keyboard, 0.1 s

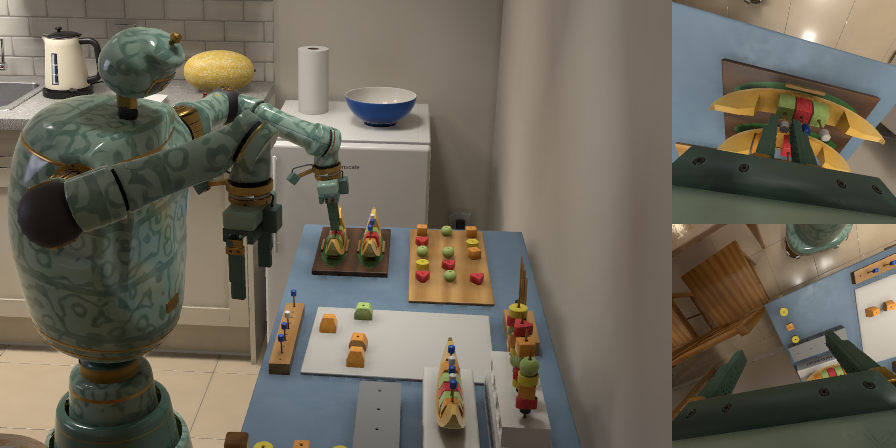R -123 591 1289, 0 100 0, 25 0 97, 110. L 4 830 2114, 14 99 1, 7 -2 100, 18. Base. Camera 1721, 0 37 93, 100 -1 0

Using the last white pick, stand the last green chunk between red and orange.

L> a1 r7
